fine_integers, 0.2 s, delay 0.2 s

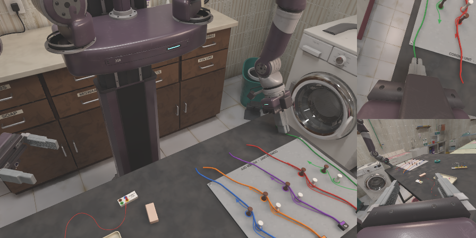R 253 -348 995, 62 78 -7, 78 -62 -2, 94. L 380 366 878, 54 7 -84, 12 -99 0, 2. Base. Camera 762 -257 1475, -66 37 -66, 49 87 0
25305,-34805,99457,-17510,-8257,-16153,9400,38010,36629,87768,-29738,-1777,-8794,243,0,0,0

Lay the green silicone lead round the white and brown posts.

25358,-34732,99475,-17523,-8265,-16143,9400,38590,36415,93702,-29917,-272,-9188,0,2,11,3
